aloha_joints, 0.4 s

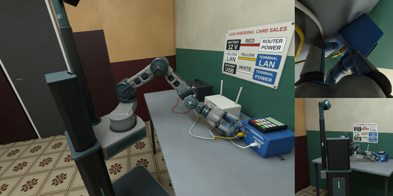R joints -45 97 52 96 30 -31 28, 444 -462 59, 17 -92 -36, 6 -36 93, 29, tips 0 -34 158, -22 0 96, 0 14 158, 16 0 128. Torso joints 548. Base. Camera -195 -624 497, 54 75 -39, 78 -61 -10
[-0.787, 1.689, 0.916, 1.675, 0.525, -0.538, 0.487, 0.18, 0.000, -0.034, 0.158, -0.022, 0.000, 0.096, 0.000, 0.014, 0.158, 0.016, 0.000, 0.128, 0.548, 0.000, 0.000, 0.000]

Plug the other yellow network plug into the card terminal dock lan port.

[-0.785, 1.688, 0.918, 1.672, 0.524, -0.539, 0.486, 0.07, 0.000, -0.026, 0.159, -0.023, 0.000, 0.097, 0.000, 0.006, 0.156, 0.018, 0.000, 0.125, 0.548, 0.000, 0.000, 0.000]
